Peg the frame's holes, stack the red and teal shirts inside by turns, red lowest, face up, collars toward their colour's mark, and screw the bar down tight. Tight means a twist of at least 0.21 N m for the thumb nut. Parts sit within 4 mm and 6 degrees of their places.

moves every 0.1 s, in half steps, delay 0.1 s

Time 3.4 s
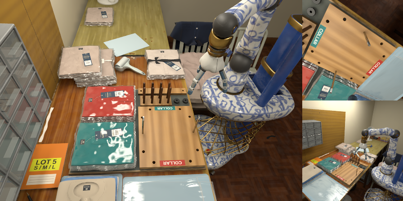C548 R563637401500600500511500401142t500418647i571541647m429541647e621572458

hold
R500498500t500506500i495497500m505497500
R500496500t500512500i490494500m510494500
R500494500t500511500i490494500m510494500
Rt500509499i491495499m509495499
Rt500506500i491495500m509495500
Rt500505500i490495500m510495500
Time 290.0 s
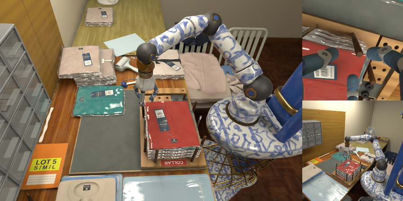C548 R503670407500600501520499598045t500469646i527515647m473516647e569600453

hold
hold
R500512500
R500526500
R502530501
R502528501
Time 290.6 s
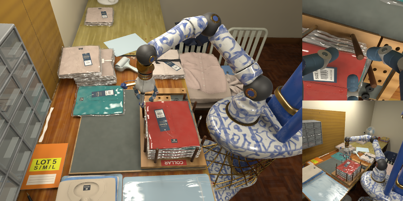C548 R502673406500600501520499598045t500469646i527515647m473516647e568601453

R499516502
hold
R502500501
hold
Rt500502500i498499500m502499500
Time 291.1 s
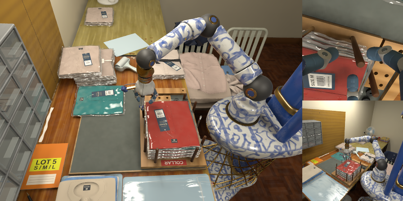C548 R503677407500600501520500598045t500469646i527515647m473516647e568602454

Rt500505500i496498500m504497500
Ri496498500
Rt500504500i496498500m504497500
Rt500504500i496497500m504498500
Rt500504500i496497500m504498500
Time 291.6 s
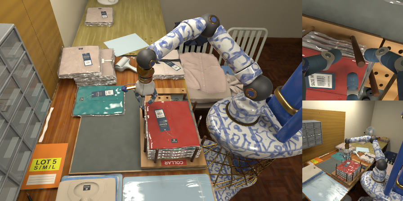C548 R503677407500600501520500598036t500474646i523513647m477513647e568602454

Rt500504500i496497500m505498500
Rt500504500i496498500m504498500
Rt500504500i496498500m504497500
Rt500504500i496498500m504497500
Rt500504500i496498500m505497500
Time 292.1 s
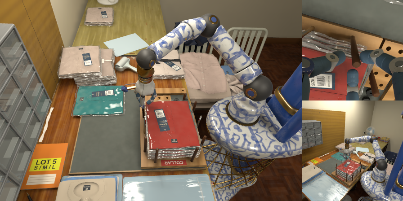C548 R503677407500600501520500598024t500480646i518510647m483510647e568602454

Rt500504500i496498500m505498500
Rt500504500i495497500m505498500
Rt500504500i495497500m505497500
Rt500499500i499500500m505497500
Rt500499500m505497500
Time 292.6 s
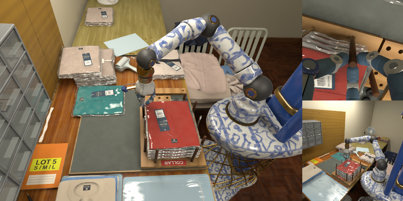C548 R503677407500600501520500598011t500486647i512507647m490506647e568602454

Rm505497500
Rt500504499i495496498m503498498
Rt500508497i490494495m506496495
Ri490494495
hold
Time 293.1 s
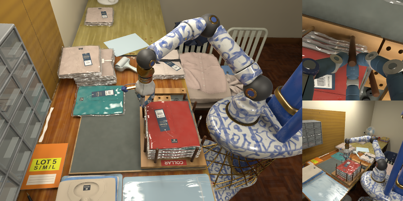C548 R503677407500600501520500598006t500486647i511507647m495503646e568602454

Ri493493496
Ri494493496
hold
hold
hold
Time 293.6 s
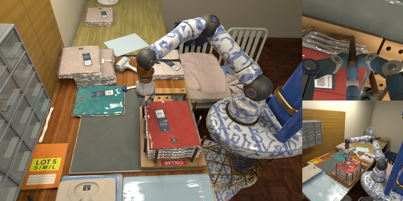C548 R503677407500600501520500598005t500486647i509507647m495503645e568602454

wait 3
Rt500507497i494492496m504498498
hold
hold
R502500501
R506500502
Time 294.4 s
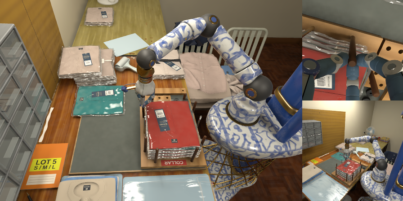C548 R503677407500600501520500598005t500486647i510507647m495503646e568602454

R508498503
R508498503
R508500503
R508500503t500508496i494492495m503498498
hold
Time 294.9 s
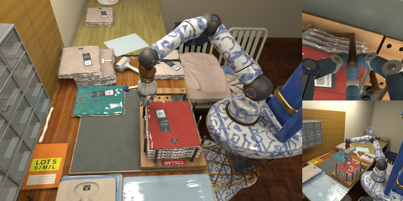C548 R505677407500600501520500598005t500486647i510507647m495503646e569602455

hold
hold
R497498497
R493498496
R494500498
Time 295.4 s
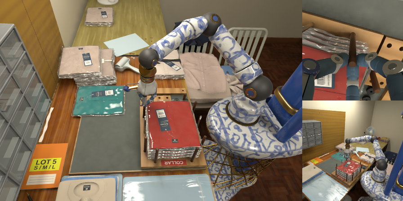C548 R505677407500600500520500598005t500487646i510507646m495503645e569602455

hold
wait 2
Rt500506497i495493497m501499499
Rt500502499i498498499m501500500
Rt500499500i501500500m499500500
Rt500499500i501501500m499501500
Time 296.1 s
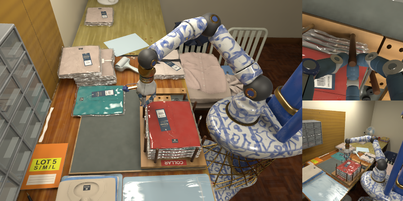C548 R504677407500600501520500598006t500486647i510508647m495504646e569602454

Rt500498500i502501500m498501500
Rt500498500i502501500m497501500
Rt500495499i505502499m493504500
Rt500491500i508504500m487507501
Rt500493500i507503500m488507501
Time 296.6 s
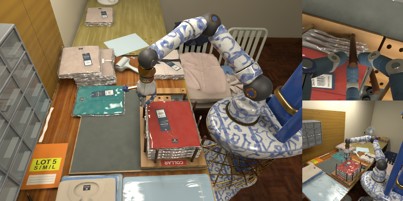C548 R504677407500600501520500598013t500482646i513509647m491505646e569602454

hold
hold
Ri501500500
hold
hold
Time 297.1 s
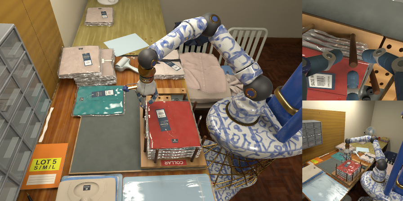C548 R504677407500600501520500598031t500476646i520512647m480512647e569602454

R500494500
R500472500
R504448501499498502500
R519446506499478504500
R535456514499456504500
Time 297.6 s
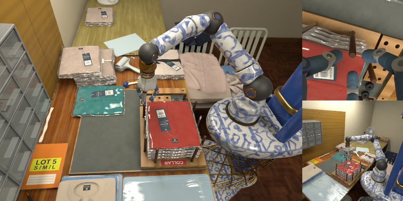C548 R505669407499600500517500599032t500476646i520512647m480512647e570599454

R548476521497438503500e545508547
R557494526494426504500e549524559
R560500529494422504500e553532562
R560500527492422504500
R561502525491420501500
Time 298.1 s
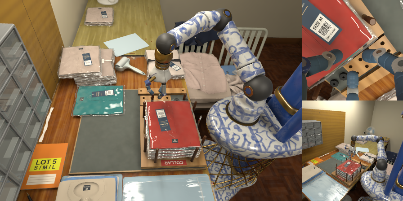C548 R517665412495600495461502592032t500476646i520512647m480512647e584601466

R559504526491422501500
R552512522494432500500
R540518518494446498500
R520514509496470499500
R508506503
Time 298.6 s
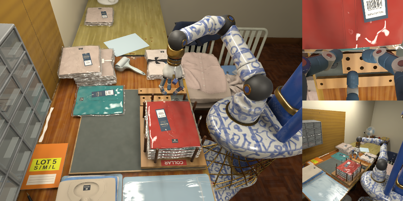C548 R533668418500599486412506547032t500476646i520512647m480512647e595613478

hold
R500500500501500498500
hold
Rt500487500i511506500m507496500
Rt500474502i516509502
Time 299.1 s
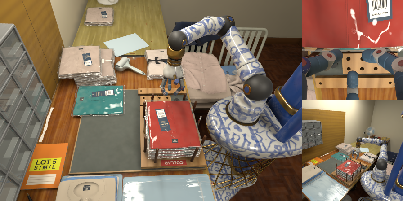C548 R533668418500599486411507545032t500475647i521512647m480512647e595614478

Rt500469502i521512503
Rt500469499i521512502
Rt500469495i521512500
Rt500470492i521512497
Rt500474491i521512495
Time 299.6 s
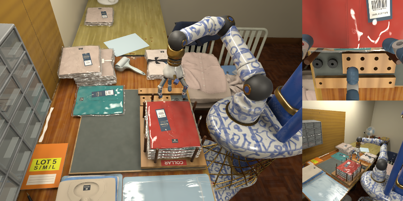C548 R533668418500599486411507545081t500428646i550529649m486508647e595614478

Rt500481492i521512493
Rt500487494i521512491
Rt500490496i520512489
Rt500492497i516509490
Rt500493496i512507492
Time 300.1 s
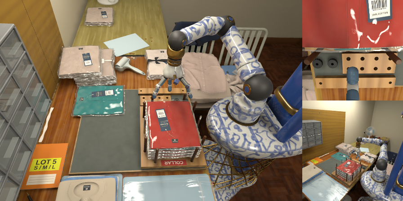C548 R533668418500599486411507545124t500400635i581547638m486508647e595614478

Rt500492495i508505495
R500504500t500492494i506504496
R498524499t500493494i506503496
R497548501i506503495
R497558501500498500500t500499498e491534508
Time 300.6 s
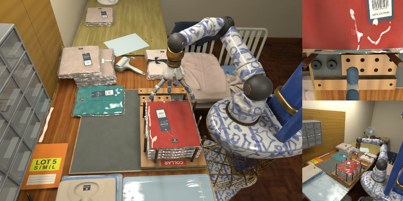C548 R533670418500599486411507545140t500389628i593554630m486508647e595615479

R498556499
R498542495
R499524489
R502510488
R501500490
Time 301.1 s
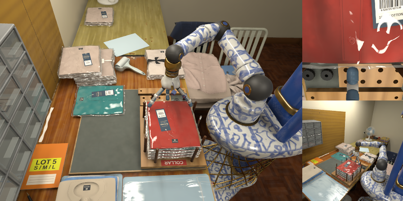C548 R532683417501599486411507544142t500388626i597556628m486508647e593622480

R503480499
R501458509
R502440513
R501436509501502498500
R501458504
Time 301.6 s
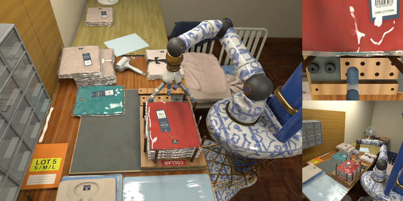C548 R533673418500599486411507545142t500388626i597556628m486508647e594618479

R500486500500500500500
hold
hold
R464478513500526500500
R425458527500556500500e476474479
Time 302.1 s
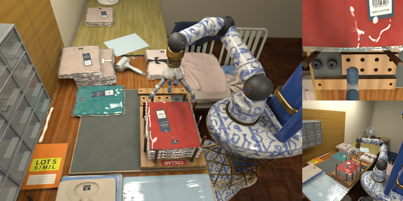C548 R533670418501599486411507545142t500388626i597556628m486508647e595615478

R397470534500574500500
R383492540502586501500
R375502544502592501500
R373502543501592503500
R373502543501592503500
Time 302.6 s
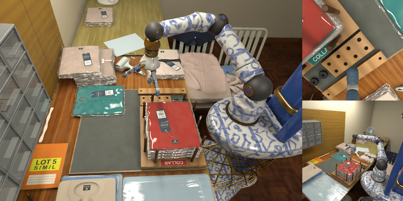C548 R502664430492599489468508595142t500388626i597556628m486508647e583608470

R376506542503592503500
R390526538503582503500e427526447
R409552530502566505500
R445578519502540505500
R478594509503516503500
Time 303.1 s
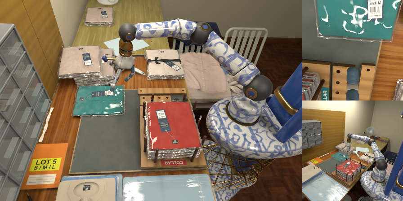C548 R475670440487599497536507593142t500388626i597556628m486508647e563613456

R494600504
R500594500
R500558500
R500520500
hold
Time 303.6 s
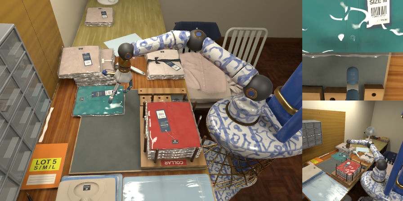C548 R472693441486599500542506591142t500388626i597556628m486508647e560623457

hold
R505524510486492497500
R511548518475484493500
R510556520475484493500
R508548513476486496500
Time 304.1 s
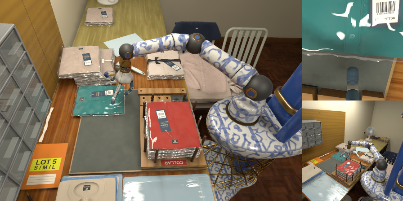C548 R474700443489599487535516592142t500388626i597556628m486508647e561629460

R505532510475492500500
R501518509472498503500
R500506506470500507500
R502506505469502510500i500501499
R501502504468504512500i500501500
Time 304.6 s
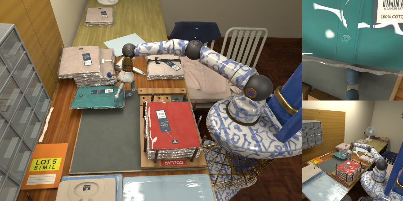C548 R474706445487592463530539587142t500388626i598556626m486508647e563640464

R499500504468506512500
R489502494475516511500i499502500
R483504488484528509500i495500504
R479502482489532509500
R479502482489532507500i493500505
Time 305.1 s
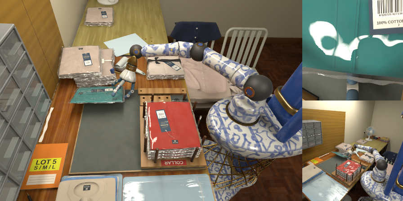C548 R471705444468580450535559573142t500388626i600557624m486508647e571647471

R482500485484530509500i493500505
R487496489478524514500i493500505
R492492491473518518500i493500505
R496490494471514517500
R498494495478508509500i493499504
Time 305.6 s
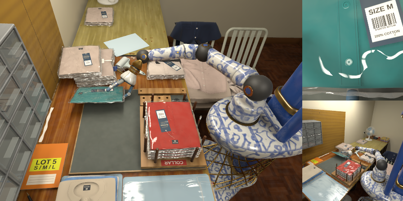C548 R466703442446566448540574554142t500388626i598557626m486508647e580652477

Ri494499504
hold
Ri498501501
R501504490498498499500i500501499
R502500488515498501500i502502498
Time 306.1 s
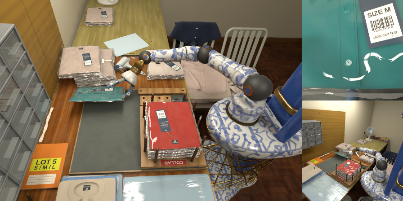C548 R466702442442562447539578548142t500388626i596556628m486508647e583656478

R501496485533500503500i502502497
R501492485540500505500i503502496
R501490490542498506500i503501497m501499500e491420495
R501490492544498507500e484414486
R501492490545498509500i505502495m502498500e482410479
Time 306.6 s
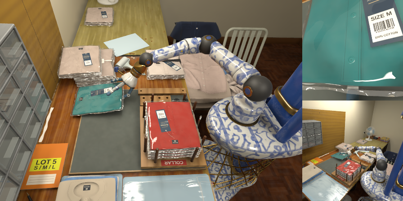C548 R466701440439573469535560572142t500388626i598556627m486508647e582640478

R501490490548498514500i501501499e481404470
R503486491546500520500i499500501m501498499e488430475
R500470494528500535500i498499502e521504513
R499460497507500547500m500499498
R497468501497502535500m499500499
